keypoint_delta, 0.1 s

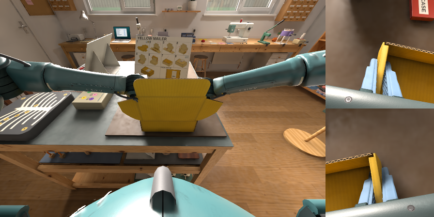R 137 369 412, 0 86 52, 100 -1 1, 9. L -87 351 406, -2 85 53, 100 3 -1, 11. Base. Head 0 42. Camera 409, 0 67 75, 100 0 0

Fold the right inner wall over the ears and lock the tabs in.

R500501499506500501488500502 L505525506486501498495499498
